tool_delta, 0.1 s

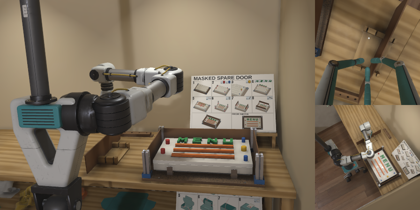R -257 474 1423, 0 100 0, -93 0 36, 22, tips 0 -17 200, 14 9 199, -15 9 200. Base. Camera 609, -2 25 97, 100 6 0

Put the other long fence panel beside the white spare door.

R513536506500500486500t500500499i500500500m500500500 B500500500
